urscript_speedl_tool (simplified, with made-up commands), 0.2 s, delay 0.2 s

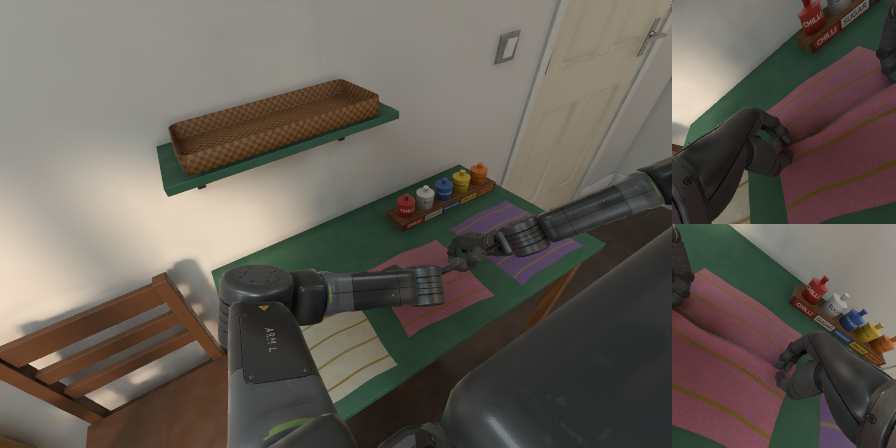R 270 653 531, -8 100 -1, -43 -2 90, 4, tips 16 42 121, 23 58 124, 6 63 124, -10 41 61, -21 39 55. L 93 652 448, 5 100 5, 43 2 -90, 10, tips 16 -39 122, 23 -62 124, 7 -65 124, -10 -40 63, -21 -39 57. Base. Camera 1416, -7 66 75, 100 10 0

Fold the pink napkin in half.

right: speedl(in_tool([0.000, 0.000, 0.000, 0.00, 0.00, 0.00]), a=5)
right: rq_move(255)
right: set_thumb([0.004, 0.036, -0.012])
right: set_index([-0.003, -0.020, -0.006])
right: set_middle([-0.005, -0.019, -0.007])
right: set_ring([-0.002, 0.003, -0.005])
right: set_little([-0.001, 0.005, -0.006])
left: speedl(in_tool([-0.002, 0.002, 0.006, 0.00, 0.00, 0.00]), a=5)
left: rq_move(255)
left: set_thumb([0.005, -0.035, -0.015])
left: set_index([-0.002, 0.024, -0.008])
left: set_middle([-0.001, 0.020, -0.009])
left: set_ring([0.000, 0.000, -0.007])
left: set_little([-0.001, 0.000, -0.006])
set_base([0.000, 0.000, 0.00])
